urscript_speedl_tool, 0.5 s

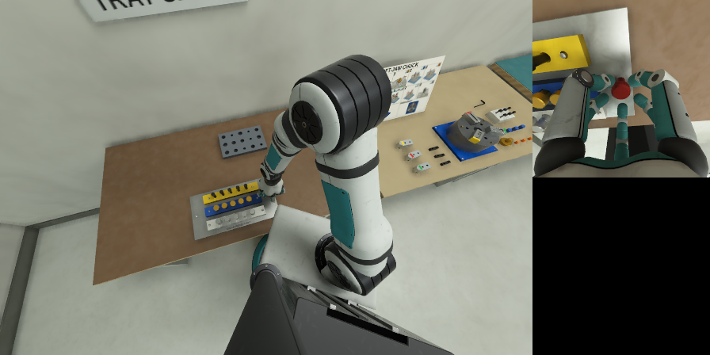R 22 815 288, 0 100 0, 71 0 -71, 42, tips 0 -29 146, 28 -9 146, 17 23 146, -15 24 146, -27 -10 146. Base. Head 18 66. Camera 875, 0 91 41, 100 0 0

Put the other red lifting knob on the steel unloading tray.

speedl(in_tool([0.096, -0.091, -0.045, 0.00, 0.00, -0.57]), a=5)
rq_move(189)
set_thumb([0.000, 0.000, 0.000])
set_index([0.000, 0.000, 0.000])
set_middle([-0.002, 0.001, 0.000])
set_ring([-0.002, -0.002, 0.000])
set_little([0.000, 0.000, 0.000])
set_base([0.000, 0.000, 0.000])
set_head([0.00, 0.00])
